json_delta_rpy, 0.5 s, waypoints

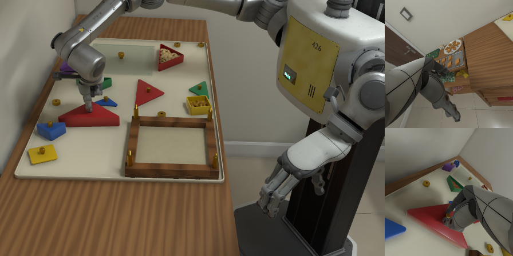R 673 -286 54, 0 0 -100, -32 -95 0, 1, tips 17 38 133, 18 62 135, 7 49 68, -11 47 60. L 471 424 233, 0 0 -100, -100 0 0, 104, tips 9 10 133, 25 -112 135, 6 -113 135, -11 -113 131. Base. Camera 943 894 810, -39 -73 -57, -90 43 6

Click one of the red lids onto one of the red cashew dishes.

{"right": {"position": {"x": 0.3, "y": 0.0, "z": 13.0}, "rotation": {"roll": 0.3, "pitch": 0.3, "yaw": 0.2}, "grip": 0.00, "thumb": {"thumb_x": 0.9, "thumb_y": 11.2, "thumb_z": -3.7}, "index": {"index_x": 1.3, "index_y": -11.8, "index_z": -4.0}, "middle": {"middle_x": 0.0, "middle_y": 0.1, "middle_z": 0.0}, "ring": {"ring_x": 0.0, "ring_y": 0.1, "ring_z": 0.0}}, "left": {"position": {"x": 1.6, "y": -0.8, "z": 0.3}, "rotation": {"roll": 0.1, "pitch": 0.0, "yaw": 0.0}}, "base": {"forward": 0.0, "left": -0.1, "turn_left": 0.0}}
